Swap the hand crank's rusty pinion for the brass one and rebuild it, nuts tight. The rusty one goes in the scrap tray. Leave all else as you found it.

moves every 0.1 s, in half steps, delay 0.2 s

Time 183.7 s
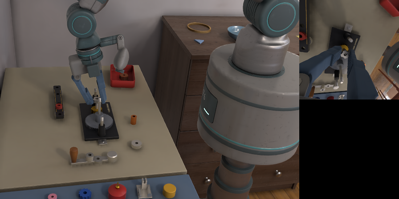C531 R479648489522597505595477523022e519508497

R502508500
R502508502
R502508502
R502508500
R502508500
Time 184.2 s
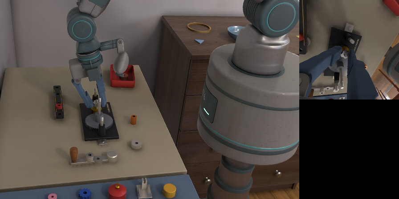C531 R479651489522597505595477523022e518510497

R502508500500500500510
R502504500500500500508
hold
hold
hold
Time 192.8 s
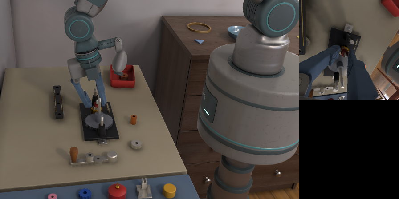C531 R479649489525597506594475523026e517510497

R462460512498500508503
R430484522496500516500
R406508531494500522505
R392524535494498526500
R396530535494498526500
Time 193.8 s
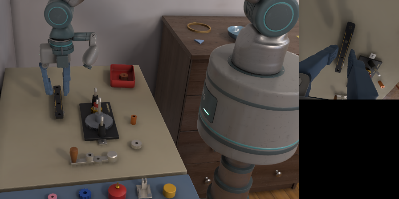C531 R449651499501600500597499525031e513515505

hold
hold
R502514500
R502528500
R502530500
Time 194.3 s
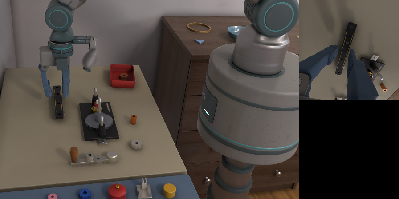C531 R448652499500600500597500525031e512516505

R502520500498502502494
R502512500
R500504500500500500486
hold
R498498498
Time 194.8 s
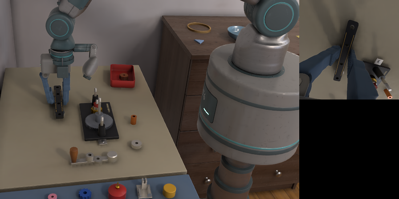C531 R448658499500600499597501524023e509520505

hold
R500498500
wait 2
R502494500
R502490500
R502484500
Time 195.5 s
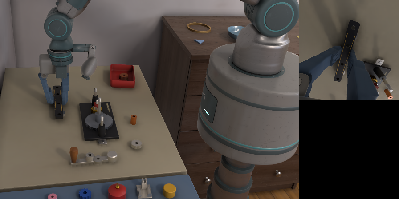C531 R448658499500600500597500525023e509521505

R504476500
R512458494
R526440488
R554432474
R578434462
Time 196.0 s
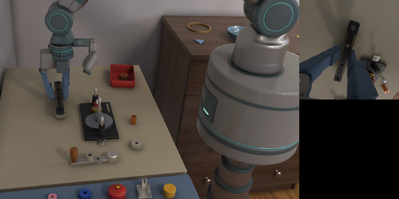C531 R449652498500600500597500525023e511517505

R592436455
R594440455
R590448457
R580458460
R560484472498502498500
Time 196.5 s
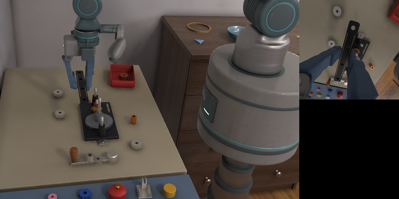C531 R470637488499600500597501525023e527499500

R536510484
R516522492
R506516498
R502506500
R502500502
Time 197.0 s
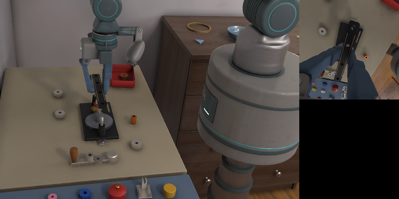C531 R480636482500600500597500524023e534494497

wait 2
R502498502
R502500502
R502504502500500502500
R502506500500500504500
R502506500
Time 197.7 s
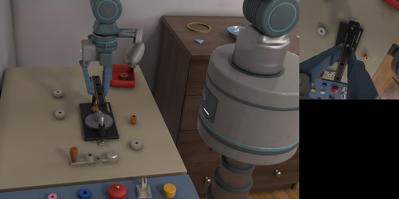C531 R480637483500600499597500524023e533495497

R502506500500500504500
R502508502498500506500
R502508502498500506500
R502506502
R502502500
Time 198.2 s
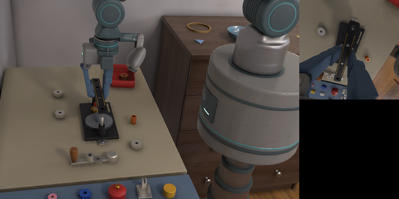C531 R480640483497600499597504524023e532495496

R502500500
R502498500
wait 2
R500498502
hold
R500496500
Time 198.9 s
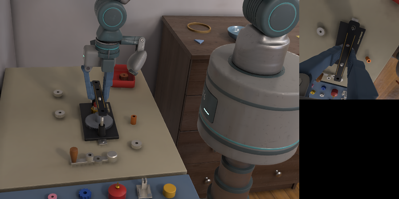C531 R480642483495600499597505524023e532496496

R500496500
R502496500500500496500
R504498502502500492500
hold
hold
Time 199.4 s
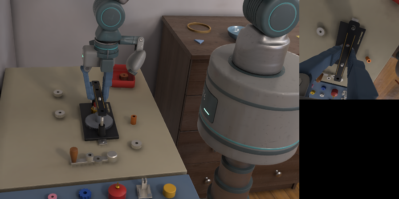C531 R480642483497600499597503524023e531497496

R502496500500500500500
hold
hold
R502498500
R502500500
R502504500
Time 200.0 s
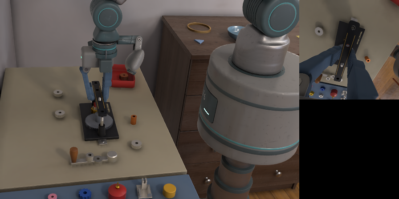C531 R480642483500600500597500524023e530497496

R502506502
R502508502498500504500
R502508502
R502508500498500504500
R502508500
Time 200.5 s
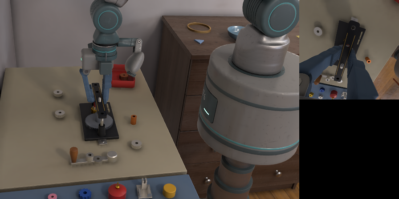C531 R480644483499600500597501524023e529498496

R502508502500500504500
R502508502500500504500
R504506500
R502502500
R502500500
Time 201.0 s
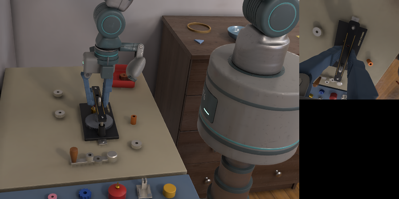C531 R480647483496600499597504524023e528499495

hold
hold
R500496502
hold
hold
R502498500
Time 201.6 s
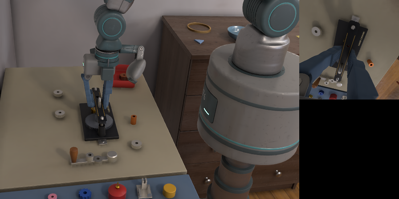C531 R480648483496600499597505524023e527500495

R500498500
R502498500500500496500
R502496502502500492500
R504498502
R504498500500500498500
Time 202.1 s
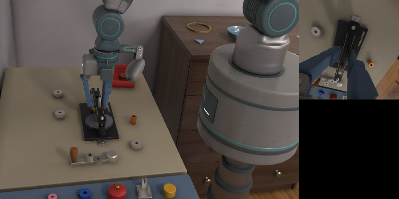C531 R480648482497600499597503524023e527500495

hold
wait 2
R500498502
R500500502
R502504502
R502506500
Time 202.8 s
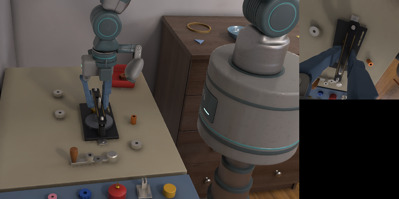C531 R480648483499600500597501524023e526501495

R502508500
R502508500500500500500
R502506502500500500510
R502502502
hold
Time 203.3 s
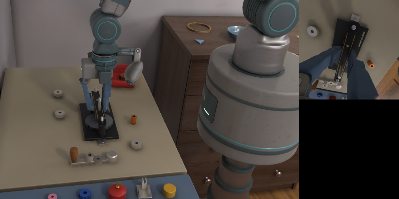C531 R480651483500600500597500524023e525503495

hold
hold
R502498500
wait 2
R504488502
R506478502
R504460502
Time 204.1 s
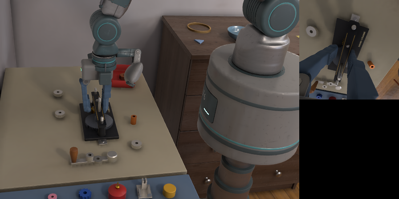C531 R480652483500600500597500524033e524503494

R502446500
R502434500
R502430498500502498500
R500438488500512498500
R500454472500524496500
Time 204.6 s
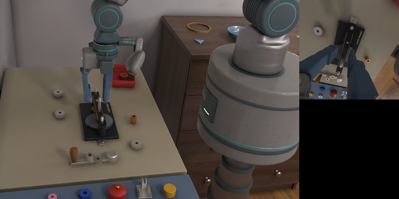C531 R481641483499600500597501524033e531497496

R500484448502546492500
R500508426500564490497
R501522416498572490500
R501524414496574490500
R501524414496576490500
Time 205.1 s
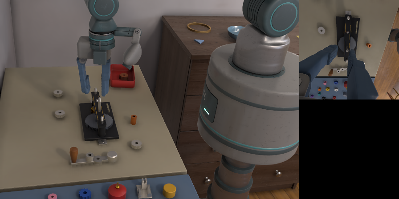C531 R481633473505600500600495493032e534495492

R499524412494576490500
R499524412492576492500
R499524414490576494500
R499526414488574494497
R498530420488570496500
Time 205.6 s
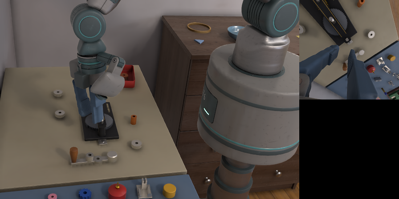C531 R480640450511599491573486433030e529503482

R496538440490554498500
R498542464494534500500
R500534488
R500518498
R500504502
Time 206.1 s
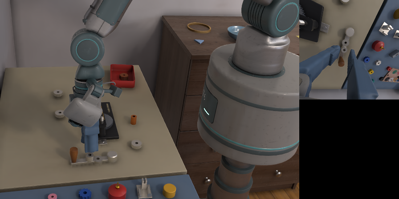C531 R479649432507598480529478407027e525511474

R502500502
hold
hold
hold
hold
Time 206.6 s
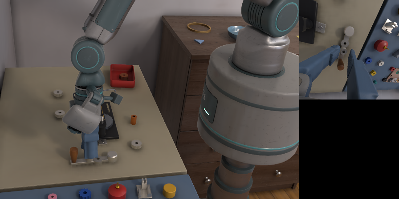C531 R479652431506598479528478407027e524512473

hold
R500496504
hold
hold
R502498504
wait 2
R502506502
R502516502498502500500
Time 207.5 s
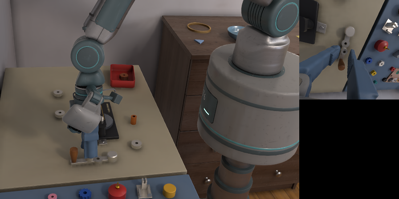C531 R479652432506598479528478407027e524512473

R502518502
R502512502500500500500
R502506502
R502502502500500500495
hold
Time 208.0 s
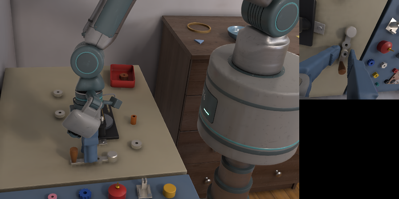C531 R479656432506597479528478407027e523515473

R502496504
R502496504500500500492
hold
R500498504
hold
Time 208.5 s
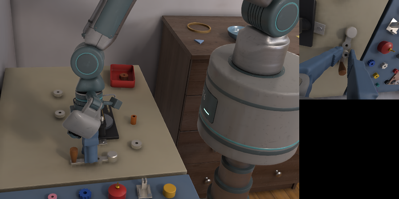C531 R479656432507597479527478406018e522515473

R502498504500500500495
R502498502
hold
hold
hold
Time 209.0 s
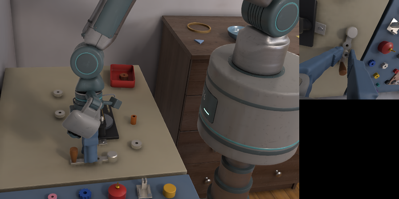C531 R479656432507597479527478406018e522515473

hold
R502488502
R502476502
R502456502
R502442502
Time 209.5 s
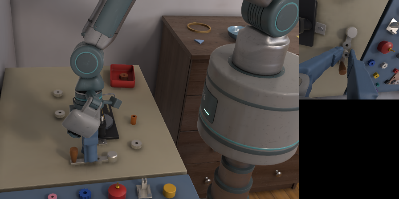C531 R479655432507597479527478406018e522515473

R502428502
R502422504500498500500
R500428518500490500500
R500444536500478500500
R498468562500460500500
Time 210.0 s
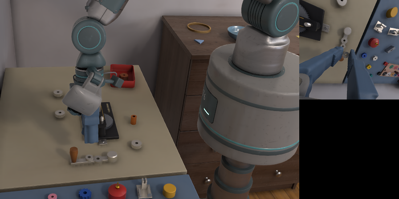C531 R479639433506597479528478407018e529505476

R499486584500446500500
R499496596500438498500
R499496600500436498500
R499498598500436500500
R499498600502436500500
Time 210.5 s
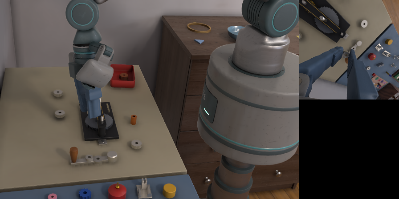C531 R478634451515597482564477427018e530501486

R497498600502436500500
R495498598502436500500
R497498598502436500500
R497500598502436502500
R497502598502436502500
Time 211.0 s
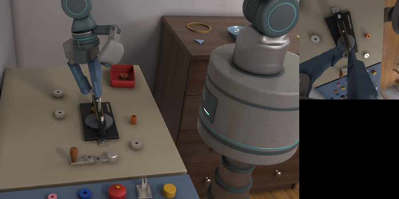C531 R477634477522597493594477474018e526501496

R495506592502440500500
R498520568502456500500
R498534540502472500500
R500534518
R500522506
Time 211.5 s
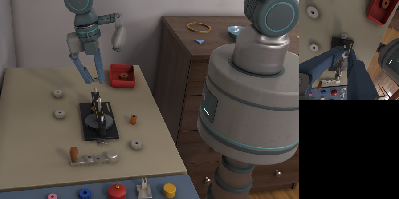C531 R476637498522597504595477520018e524501504

R502512500500500502500
hold
R502500498
hold
hold
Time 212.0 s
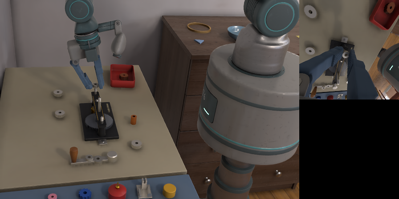C531 R476642499521598505595478523018e521504504

hold
hold
hold
R502498498
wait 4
R504500500
R504502502
R504506502
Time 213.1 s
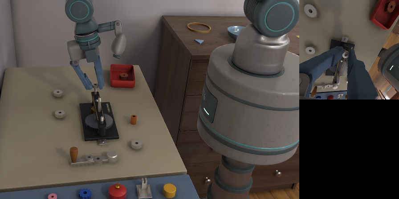C531 R476642499521598505595478523018e521504504

R504508500
R504508500
R502508500
R502508500
R502508500
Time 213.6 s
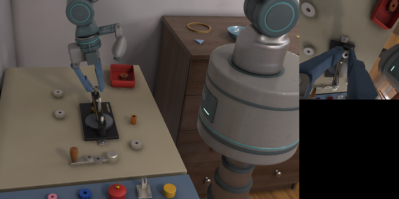C531 R476644499521598505595478523018e520505504

R502506500
hold
R502500500
hold
hold
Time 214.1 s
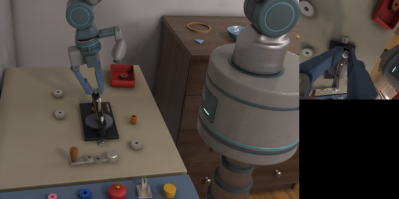C531 R476646499521598505595478523018e519507503

R502498502
hold
R500498500
R500498500502500498500
R500500500502500496500
R502500500502500494500
R504500500502500494500
R504504500500500496500
R502506500500500498510
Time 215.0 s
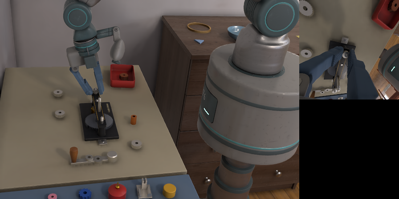C531 R476646499524597506594475523018e518508503

R502504500500500500509
R502500500500500500500
R502498500
hold
hold
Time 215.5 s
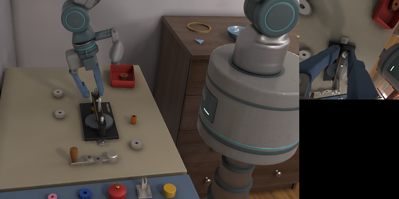C531 R477648499526596506593473523027e517510503

hold
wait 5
R502488502
R504476502
R504458502
R504448498500502500500
